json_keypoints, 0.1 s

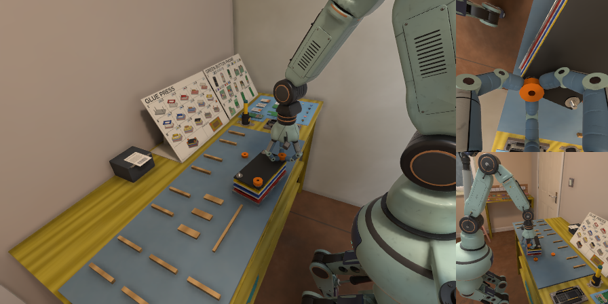R 323 -98 92, 1 0 -100, 99 -17 1, 24, tips 0 -20 131, 18 8 132, -17 10 132. Base. Camera 160 536 575, 43 -70 -58, -87 -49 -5
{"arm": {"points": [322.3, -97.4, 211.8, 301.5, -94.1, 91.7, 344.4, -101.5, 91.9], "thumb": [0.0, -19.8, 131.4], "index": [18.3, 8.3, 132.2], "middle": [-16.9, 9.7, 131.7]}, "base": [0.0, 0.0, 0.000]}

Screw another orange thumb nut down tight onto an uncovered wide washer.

{"arm": {"points": [322.4, -98.4, 211.8, 312.0, -89.8, 91.7, 335.3, -107.2, 91.9], "thumb": [0.0, -14.7, 129.3], "index": [8.6, 5.0, 126.8], "middle": [-8.8, 5.0, 127.5]}}
